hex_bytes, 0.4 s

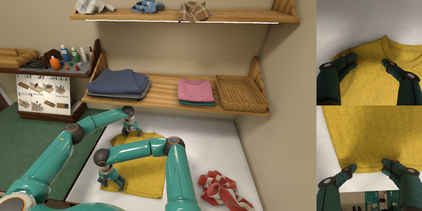R -233 804 403, 1 100 0, 99 -1 -14, 58, tips 0 -38 145, 12 37 147, -12 37 146. L -179 802 748, -2 98 17, 99 4 -13, 58, tips 0 38 146, 12 -37 147, -12 -37 147. Base. Camera 1601, -1 60 80, 100 1 0

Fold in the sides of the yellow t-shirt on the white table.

80C848802800800800A938008328018007D17FF8007D17FF7FF849804824801805A978007CD7FF800836801800831801800800800
